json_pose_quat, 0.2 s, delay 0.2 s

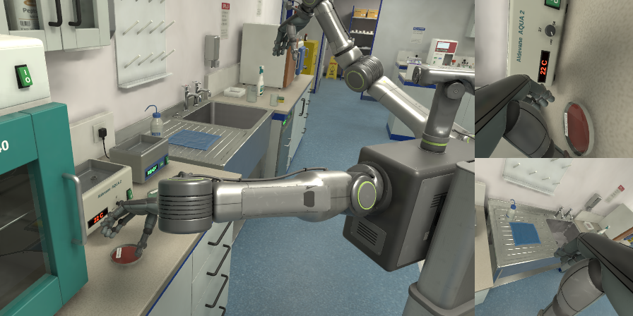R 709 70 552, 0 0 -100, 100 0 0, 114, tips 18 -13 147, 25 124 148, 5 125 149, -15 125 145, -33 123 122. L 398 768 49, -29 60 -74, -88 -48 -5, 105, tips 18 6 148, 25 -117 149, 5 -117 149, -15 -118 145, -33 -118 125. Camera -488 886 694, 81 -43 -39, -44 -89 7
{"right": {"position": [0.709, 0.070, 0.552], "rotation": [0.000, -0.707, -0.707, 0.002], "gripper": 0.114, "thumb": [0.018, -0.013, 0.147], "index": [0.025, 0.124, 0.148], "middle": [0.005, 0.125, 0.149], "ring": [-0.015, 0.125, 0.145], "little": [-0.033, 0.123, 0.122]}, "left": {"position": [0.398, 0.768, 0.049], "rotation": [0.203, -0.808, 0.467, 0.295], "gripper": 0.105, "thumb": [0.018, 0.006, 0.148], "index": [0.025, -0.117, 0.149], "middle": [0.005, -0.117, 0.149], "ring": [-0.015, -0.118, 0.145], "little": [-0.033, -0.118, 0.125]}}

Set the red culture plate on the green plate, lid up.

{"right": {"rotation": [0.000, -0.707, -0.707, 0.001]}, "left": {"position": [0.390, 0.763, 0.024], "rotation": [0.203, -0.808, 0.468, 0.296], "thumb": [0.018, 0.005, 0.148], "index": [0.025, -0.117, 0.150], "ring": [-0.015, -0.117, 0.145], "little": [-0.033, -0.117, 0.125]}}
